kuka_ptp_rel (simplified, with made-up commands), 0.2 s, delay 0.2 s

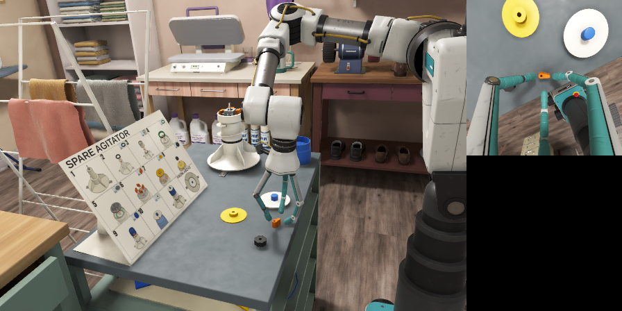R joints 107 13 -118 110 -92 65 66, 396 37 37, 8 -4 -100, -86 -50 -5, 39, tips 0 -26 199, 22 13 199, -22 13 199. Torso joints 284. Base. Camera 214 843 586, 32 -86 -41, -95 -32 -7

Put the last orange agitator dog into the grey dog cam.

PTP_REL {A1 -0.14, A2 -0.19, A3 -0.18, A4 -0.22, A5 0.01, A6 -0.24, A7 0.02}
